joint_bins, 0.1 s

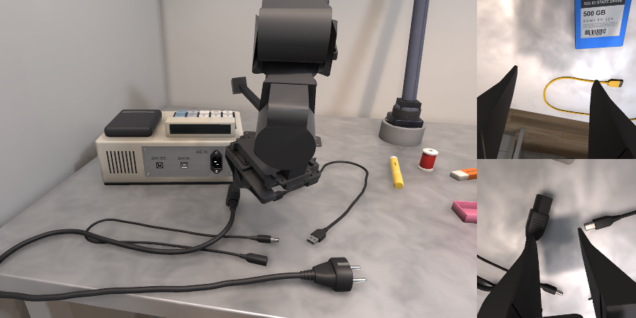R joints 1 33 81 81 97 -38, 377 -341 57, -26 -13 -96, -64 76 7, 43. L joints 0 22 80 75 88 1, 396 296 112, 4 -4 -100, -2 100 -4, 75. Camera 818 -288 301, -89 -14 -43, -16 99 2

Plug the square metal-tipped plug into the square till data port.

135 115 144 119 128 105 134 128 128 128 128 128 128 255
